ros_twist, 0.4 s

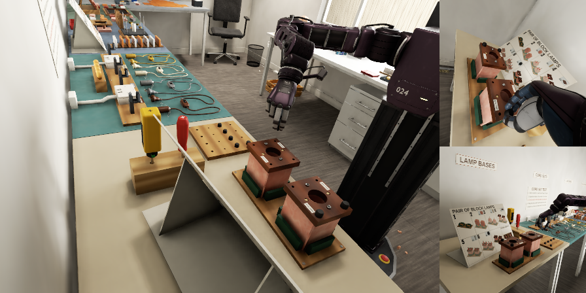R 522 -151 175, -1 0 -100, 86 50 0, 11, tips 12 28 104, 20 49 105, 5 53 104, -8 36 48, -18 35 44. Base. Camera 1048 235 519, -53 -63 -57, -81 58 10

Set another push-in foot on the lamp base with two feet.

twist: {linear: {x: 0.054, y: 0.218, z: 0.005}, angular: {x: 0.00, y: 0.00, z: 0.00}}
gripper: {position: 0.000}
thumb: {thumb_x: 0.000, thumb_y: 0.000, thumb_z: 0.000}
index: {index_x: 0.000, index_y: 0.000, index_z: 0.002}
middle: {middle_x: 0.000, middle_y: 0.000, middle_z: 0.000}
ring: {ring_x: 0.000, ring_y: -0.002, ring_z: 0.004}
little: {little_x: -0.001, little_y: -0.001, little_z: 0.003}
cmd_vel: {linear: {x: 0.000, y: 0.000}, angular: {z: 0.000}}
